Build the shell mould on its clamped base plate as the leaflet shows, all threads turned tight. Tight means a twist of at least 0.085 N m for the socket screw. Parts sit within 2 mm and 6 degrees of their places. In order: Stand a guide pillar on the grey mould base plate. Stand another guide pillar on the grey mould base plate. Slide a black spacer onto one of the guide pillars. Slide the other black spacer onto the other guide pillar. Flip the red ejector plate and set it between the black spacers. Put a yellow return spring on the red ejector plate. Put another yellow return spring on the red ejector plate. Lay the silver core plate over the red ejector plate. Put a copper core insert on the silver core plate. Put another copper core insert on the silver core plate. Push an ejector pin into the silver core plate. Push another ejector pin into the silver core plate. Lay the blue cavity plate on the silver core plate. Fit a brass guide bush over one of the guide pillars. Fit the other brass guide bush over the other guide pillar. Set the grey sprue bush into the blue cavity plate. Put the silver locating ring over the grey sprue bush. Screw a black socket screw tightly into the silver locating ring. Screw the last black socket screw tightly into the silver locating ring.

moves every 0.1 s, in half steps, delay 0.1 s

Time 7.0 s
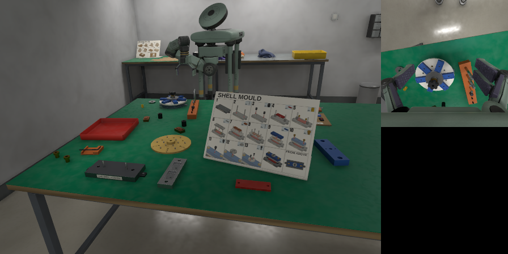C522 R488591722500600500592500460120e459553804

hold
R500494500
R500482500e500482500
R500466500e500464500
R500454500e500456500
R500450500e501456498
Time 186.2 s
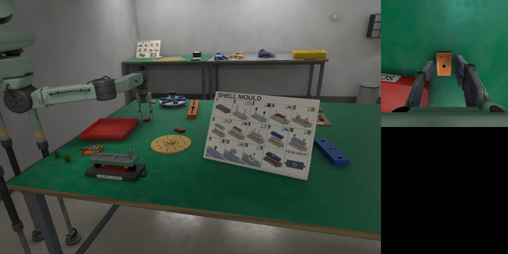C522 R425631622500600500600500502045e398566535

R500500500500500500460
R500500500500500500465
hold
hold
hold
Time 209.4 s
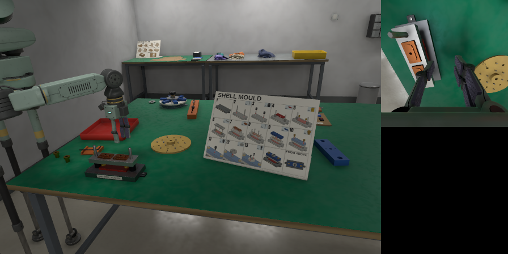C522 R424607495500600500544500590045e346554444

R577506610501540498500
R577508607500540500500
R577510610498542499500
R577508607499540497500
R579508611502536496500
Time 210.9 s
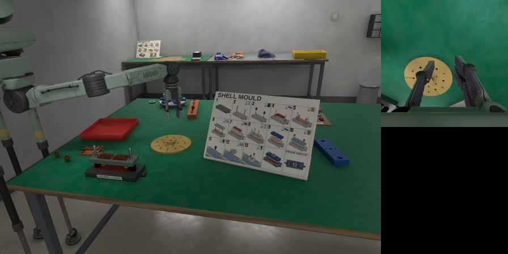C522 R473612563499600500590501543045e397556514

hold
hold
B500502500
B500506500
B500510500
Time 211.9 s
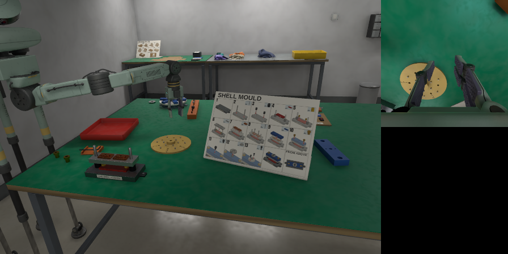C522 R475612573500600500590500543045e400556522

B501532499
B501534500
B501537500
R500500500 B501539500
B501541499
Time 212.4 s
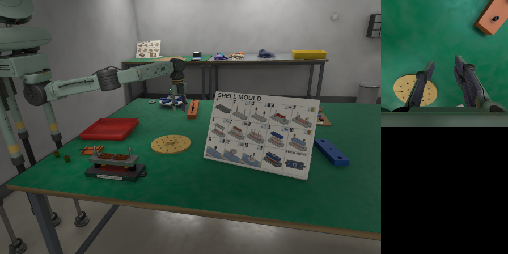C522 R480612590500600500590500543045e404556539

B501542499
B502544500
B502544500
B501544500
B501544499
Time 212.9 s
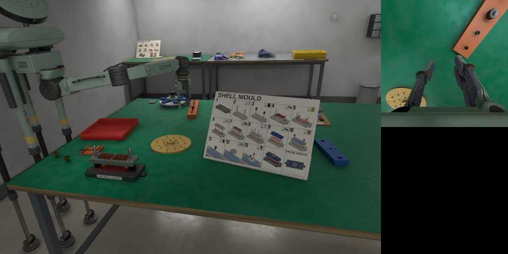C522 R486612613500600500590500543045e410556561

B501543499
B501541500
B501541500
B501539500
B501538499
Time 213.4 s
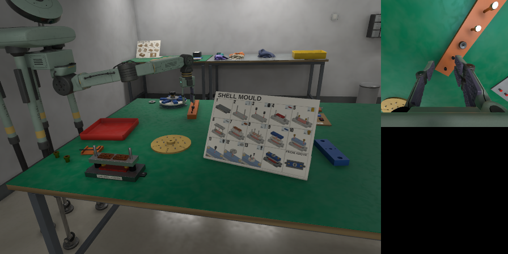C522 R492612635500600500590500543045e416556584

B501535499
B501532500
B501528500
B501525500
B501522500
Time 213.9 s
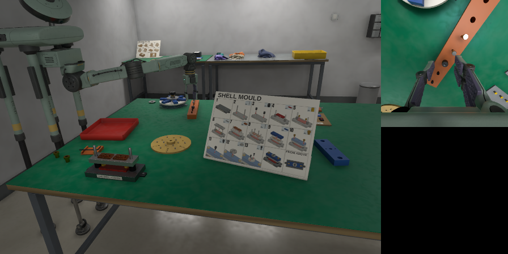C522 R497612651500600500590500543045e420556601

B500519500
B500515500
B500510500
B500506500
hold
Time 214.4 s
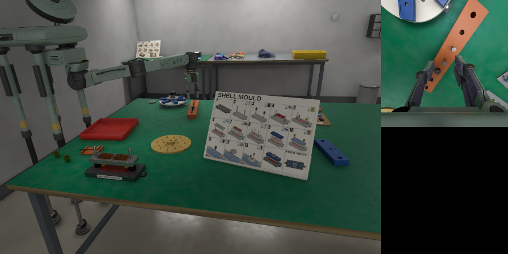C522 R499612660500600500590500543045e423556610

hold
hold
hold
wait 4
R504514493500502500481
R506528485
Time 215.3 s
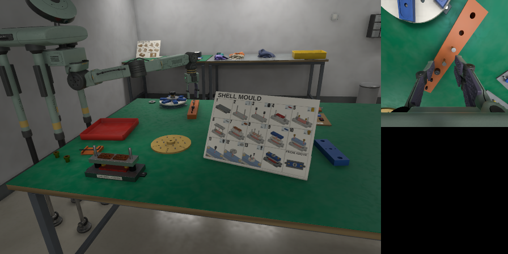C522 R499612660500600500590500543045e423556611

R505534487500502500500
R501532494
R500522500
R500512500
hold
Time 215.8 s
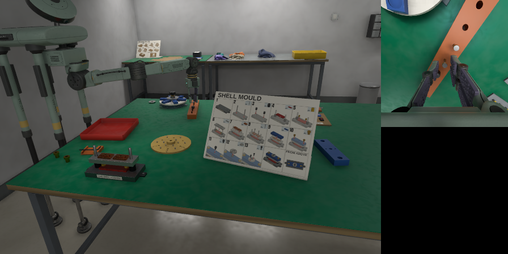C522 R499620657500600500591500542026e423560609

hold
R500498500500500500474
hold
hold
hold
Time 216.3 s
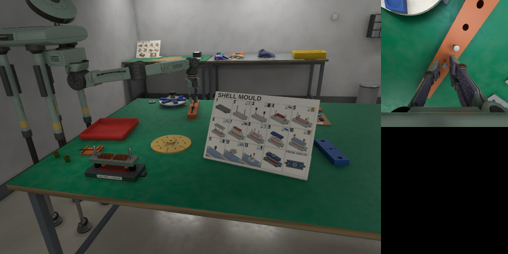C522 R499620657500600500591500542019e423560609

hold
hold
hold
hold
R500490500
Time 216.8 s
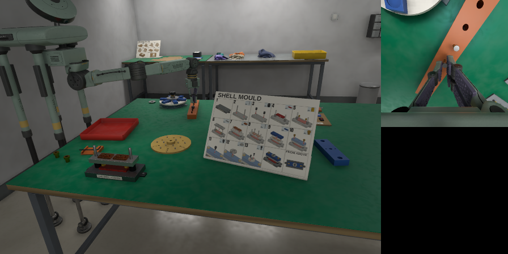C522 R499620657500600500591500542009e423560609

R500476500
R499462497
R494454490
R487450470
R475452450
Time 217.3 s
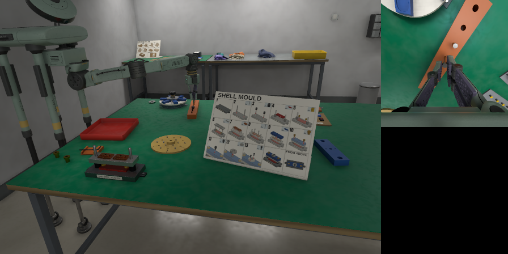C522 R499613656500600500591500542010e423557608

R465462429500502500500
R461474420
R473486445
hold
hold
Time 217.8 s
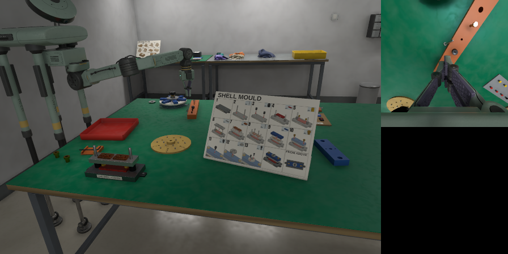C522 R491603640501600500591499541000e416550589

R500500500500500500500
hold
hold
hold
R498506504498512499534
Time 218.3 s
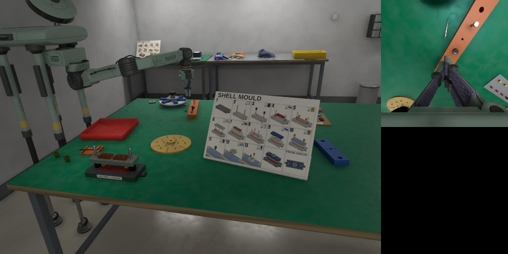C522 R491603640501600500591499541000e416550589

R497510505498528499500
R497512505496550500500
R496514507496568500500
R496516507493582501500
R496514507492592502500
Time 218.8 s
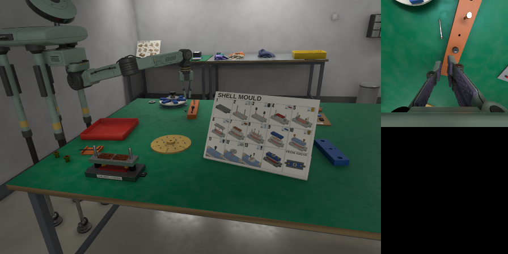C522 R490606641501600497600500507017e417550590

R496512507492596502500
R496512507492598502500
R496512507494598503500
R496512507494596506500
R494512506496596507500
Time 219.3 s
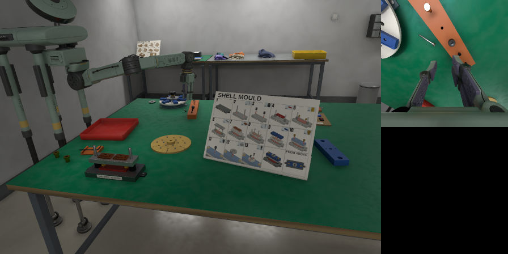C522 R489610643492599493567500426034e419550597

R496512507498598508500
R496512507498600508500
R496514507500596509500
R496514507501598507500
R496512507503598506500
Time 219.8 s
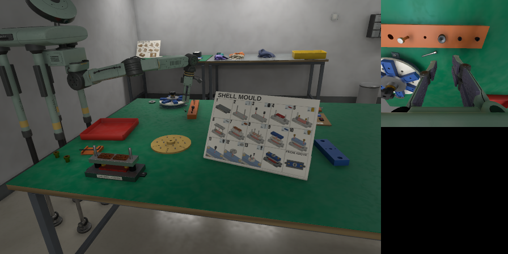C522 R488613645482598503483500402034e420553599

R498512508503590506500
R499512506506584506500
R498512508504574505500
R496512507505562503500
R498512508504552502500
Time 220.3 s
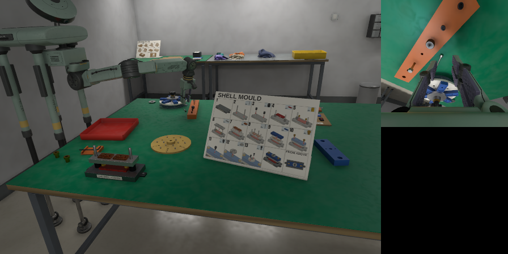C522 R487616647486597520416500445034e417554590

R500510504504542502500
R499510506503528499500
R497512505503516499500
hold
R500504500
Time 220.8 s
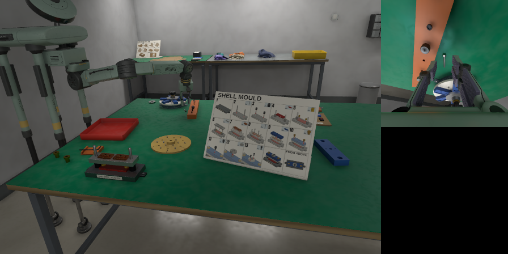C522 R487620649494596527403500477034e415553584

hold
hold
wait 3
R496504507500498500486
R494510515
R492522519497496501500
